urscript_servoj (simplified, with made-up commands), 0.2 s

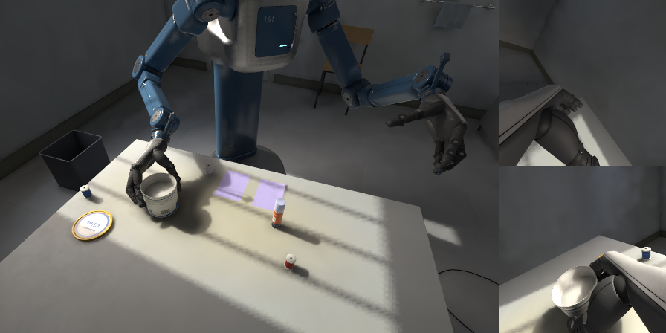R joints -42 24 24 127 -12 -41 121, 475 -593 65, 82 12 -56, 14 -99 -1, 99, tips 19 13 177, 29 138 180, 5 129 178, -18 131 173, -39 131 154. L joints 34 18 -18 98 56 -58 66, 846 27 338, 7 -96 -28, -98 -12 17, 136, tips 21 15 175, 30 -148 177, 6 -149 178, -18 -150 173, -40 -147 146. Torso joints 345. Camera 1119 -658 717, -64 40 -66, 48 88 6
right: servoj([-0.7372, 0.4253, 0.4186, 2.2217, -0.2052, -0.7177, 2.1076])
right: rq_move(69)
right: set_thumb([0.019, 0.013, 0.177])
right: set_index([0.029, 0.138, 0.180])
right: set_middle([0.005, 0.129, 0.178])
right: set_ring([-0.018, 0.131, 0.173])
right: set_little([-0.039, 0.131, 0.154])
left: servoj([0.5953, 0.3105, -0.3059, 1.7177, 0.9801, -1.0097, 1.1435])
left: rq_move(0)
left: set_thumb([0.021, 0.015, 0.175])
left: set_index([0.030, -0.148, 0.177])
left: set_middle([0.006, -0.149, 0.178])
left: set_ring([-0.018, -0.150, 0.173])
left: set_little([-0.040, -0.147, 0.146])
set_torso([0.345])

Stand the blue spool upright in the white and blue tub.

right: servoj([-0.7140, 0.3886, 0.3705, 2.2643, -0.2542, -0.7632, 2.0969])
right: rq_move(97)
right: set_thumb([0.024, 0.038, 0.175])
right: set_index([0.029, 0.129, 0.182])
right: set_middle([0.006, 0.113, 0.177])
right: set_ring([-0.018, 0.130, 0.173])
right: set_little([-0.039, 0.132, 0.154])
left: servoj([0.5954, 0.3112, -0.3053, 1.7192, 0.9801, -1.0105, 1.1446])
